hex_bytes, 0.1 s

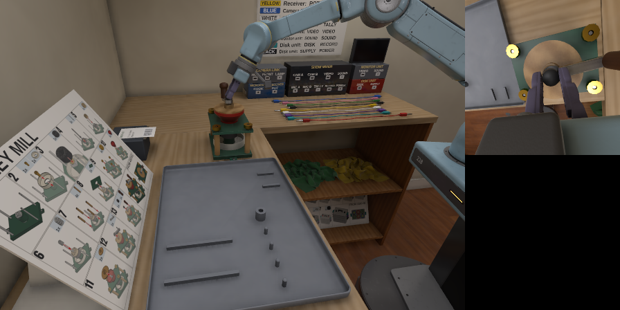R -7 261 829, -47 87 -14, -15 8 99, 21. Camera 451, 0 50 86, 100 0 0

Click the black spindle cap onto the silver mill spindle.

8007FD8087C47F97DFD07
